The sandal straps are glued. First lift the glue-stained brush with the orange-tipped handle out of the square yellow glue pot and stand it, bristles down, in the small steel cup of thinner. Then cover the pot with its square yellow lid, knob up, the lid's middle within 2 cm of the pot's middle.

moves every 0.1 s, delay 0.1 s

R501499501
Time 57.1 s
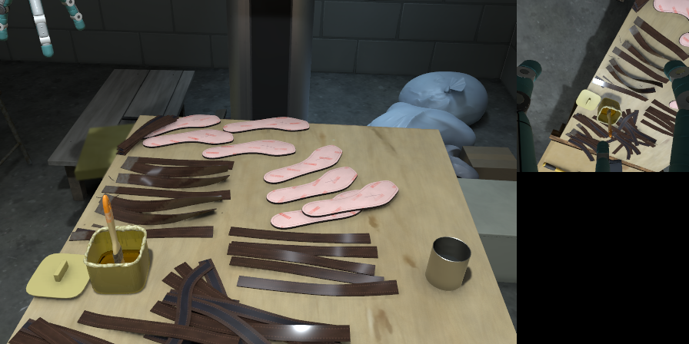C535 R397582483501600500600499490142t500418647i571541647m429541647e412520503

R503499498499499500500t500504500i497498500m503498500
R506499494498498501500t500507500i494497500m506497500
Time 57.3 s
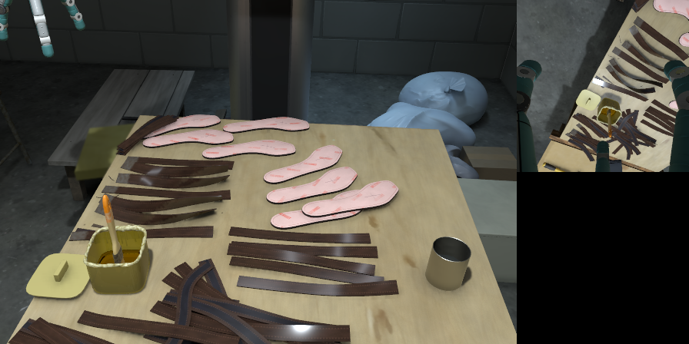C535 R397582483501600500600499490142t500418647i571541647m429541647e412520503

R512499486496496502500t500510500i491495500m509495500
R519499476494493502500t500510500i491495500m509495500
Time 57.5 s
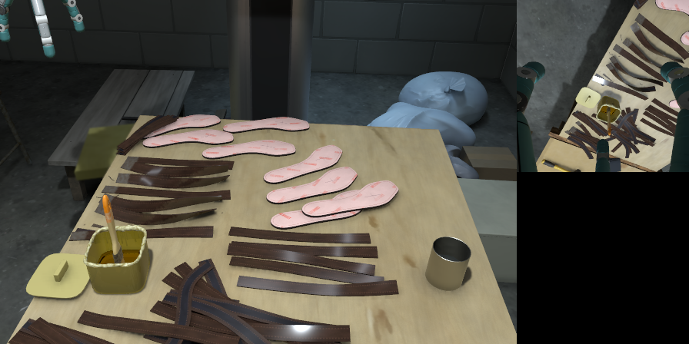C535 R398582481500600499600500492141t500422647i568539647m432539647e413520502

R527498467492490503500t500509500i491495500m509495500
R531497462491488504500t500507500i491495500m509495500
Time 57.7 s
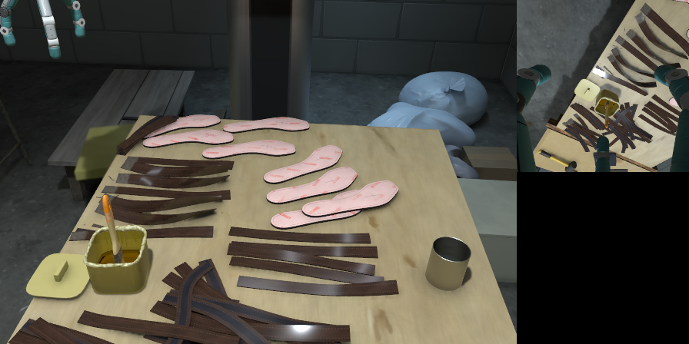C535 R402581477499600495600501497127t500428647i562536647m438536647e417520500

R534496459490487504500t500505500i491495500m509495500
R534496458489488504500t500505500i491495500m509495500
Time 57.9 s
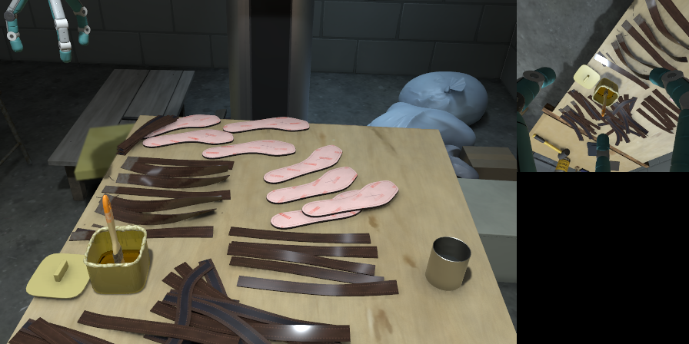C535 R408581468497599488600504505116t500434647i557533647m443533647e423520497

R533495459489488504500t500506500i491495500m509495500
R532494460490487504500t500507500i491494500m509494500
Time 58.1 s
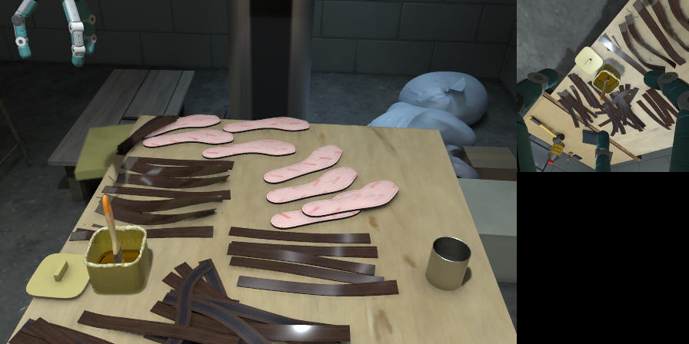C535 R417580456495598478598509516104t500437647i550529647m450529647e430520493

R531492461490488504500t500508500i491494500m509494500
R529492463490489503500t500508500i490494500m510494500
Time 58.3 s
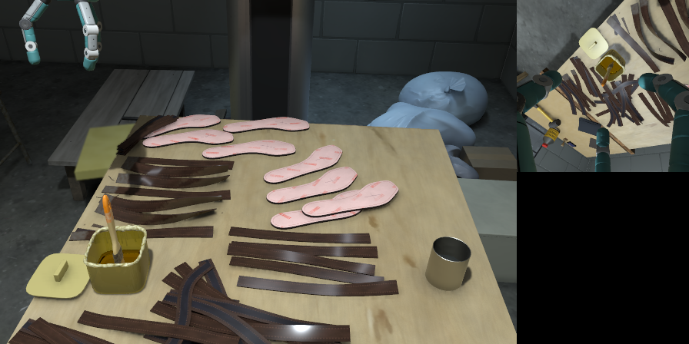C535 R424579448495596471596513524093t500442647i545526647m455526647e436520489

R524493470492491502500t500508500i490494500m510494500
R520494476493492502500t500508500i490494500m510494500
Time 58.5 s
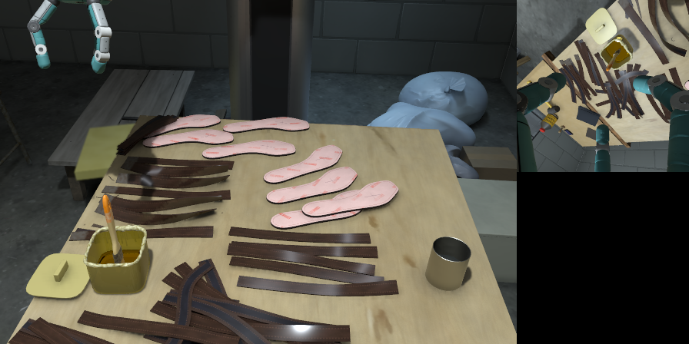C535 R428578441495594466594516529084t500445647i541523647m459523647e442520486

R514495483495494502500t500508500i489494500m511494500
R509496490497497501500t500509500i495497500m505497500
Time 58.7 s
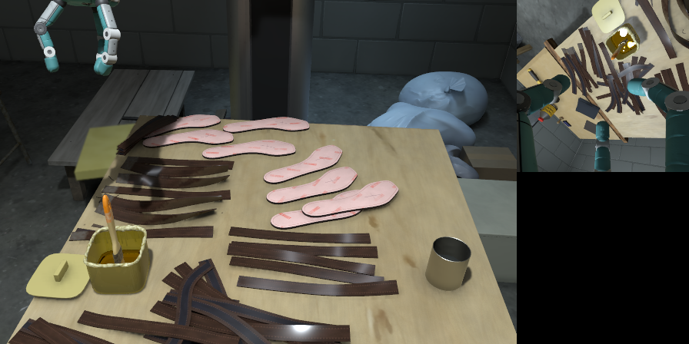C535 R433576435496592460592520535069t500451647i534519647m466519647e445520483

R505498495498498500500t500510500i495497500m505497500
R502498499499499500500t500511500i497498500m503498500
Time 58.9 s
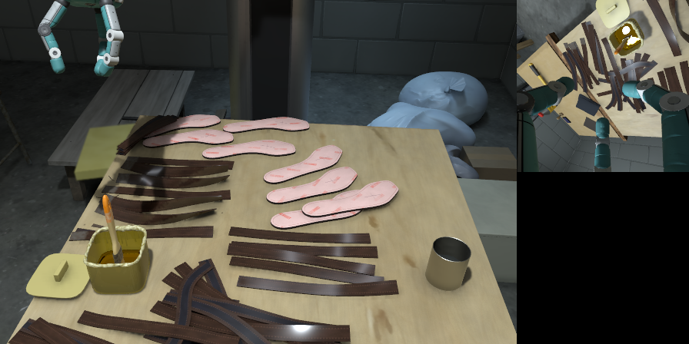C535 R435576433496591459591521536060t500455647i530517647m470517647e446520482

Rt500511500
Rt500505499i492496498m508496498
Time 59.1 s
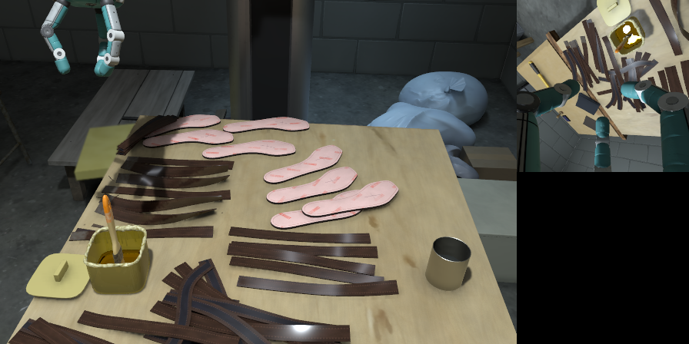C535 R435576432496591458591521537051t500463647i528516647m472516647e447520482

Rt500511496i484491494m516491494
Rt500502500i499500500m501500500
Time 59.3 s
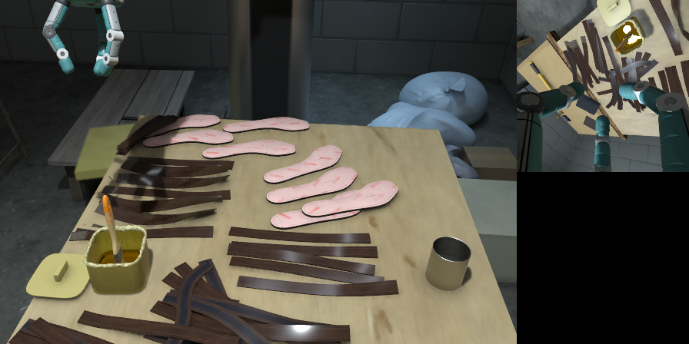C535 R435576432496591458591521537044t500468647i525514646m475514646e447520482

Ri505503501m495503501
R501499502
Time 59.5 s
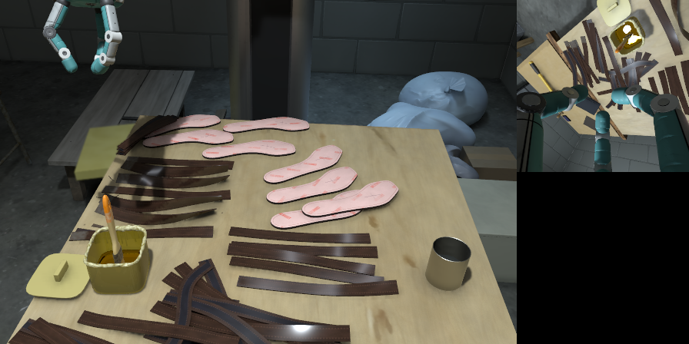C535 R435576432496591458591521537033t500472645i519511645m481511645e447520482

Ri505503501m495503501
hold
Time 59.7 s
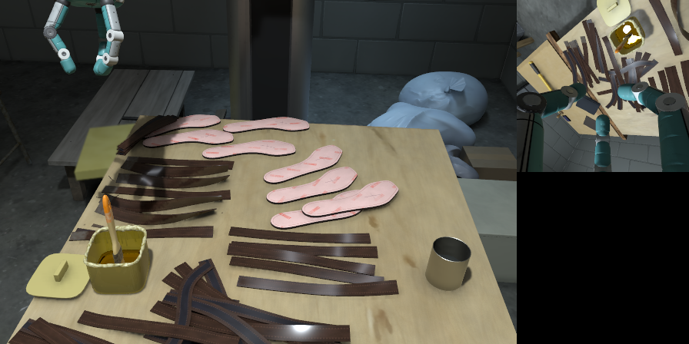C535 R435576433496591458591521537044t500469647i525515646m475515646e447520482

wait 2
R501502501
R501506501e500507500
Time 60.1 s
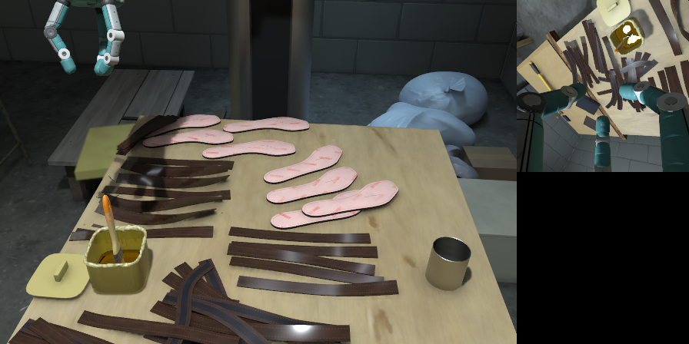C535 R435576433496591458591521537045t500469647i526515646m474515646e447520482

R500512501e500513500
R500516501e500517500
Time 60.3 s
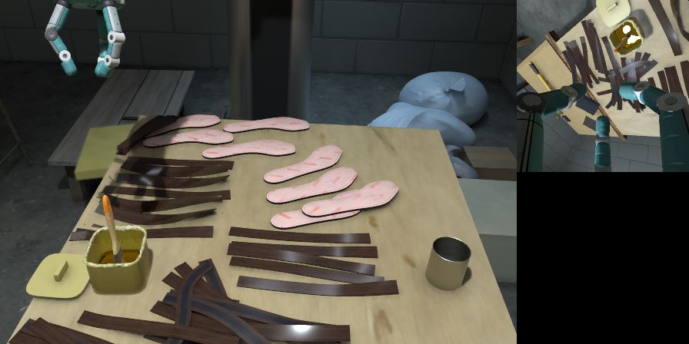C535 R435577433496591458591521537045t500469647i526515646m474515646e447521482

R500521501e500520499
R501524501e500522498
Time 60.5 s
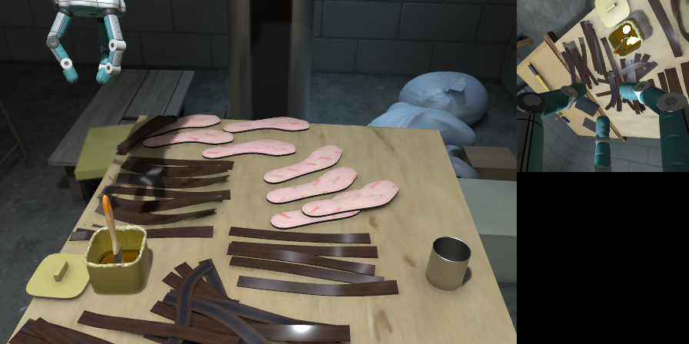C535 R435580433496591458591521537045t500469647i526515646m474515646e447525482

R501528501e500523496
R500528501e500522496
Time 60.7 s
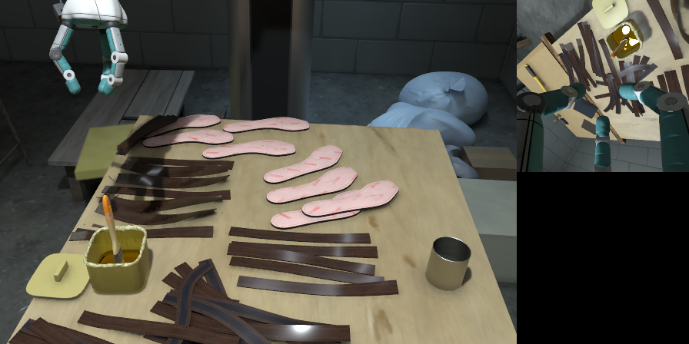C535 R435586433496591458591521537045t500469647i526515646m474515646e447529482

R500527500e500522497
R500526501e500522499
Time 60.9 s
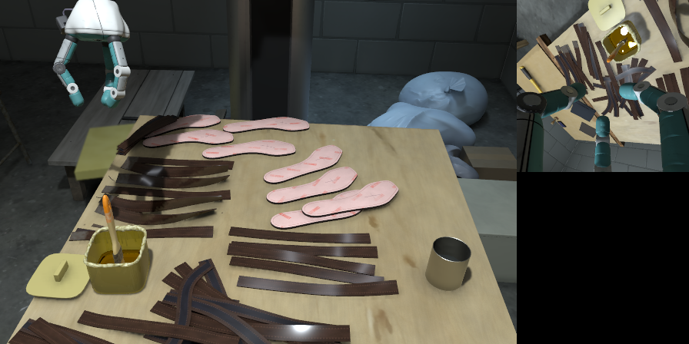C535 R435591433496591460591520537045t500469647i526515646m474515646e447535481

R501526501e500522500
R500527501e500522499
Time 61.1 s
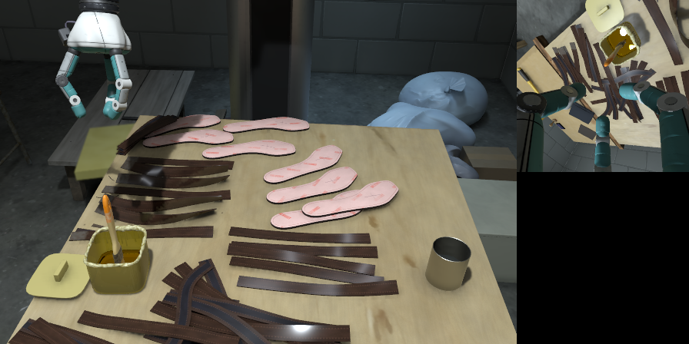C535 R435596433496591460591520537045t500469647i526515646m474515646e447540481

R500527501e500522498
R500527501e500522499
